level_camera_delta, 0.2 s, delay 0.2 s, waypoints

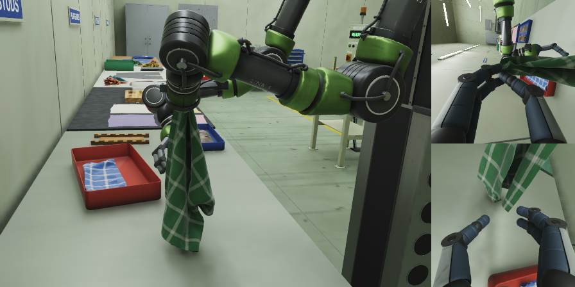R -96 361 947, 6 58 -81, -82 -43 -38, 46, tips 0 -32 146, 12 31 147, -12 31 147. L -71 120 813, -12 14 98, 3 99 -13, 0, tips 0 1 145, 12 -9 147, -12 -2 146. Base. Camera 1316, 1 29 96, 100 -4 0

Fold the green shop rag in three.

R500500500501494503501t500500500i500500500m500500500 L499507511500505500501t500479487i500520490m500514492 B500500500
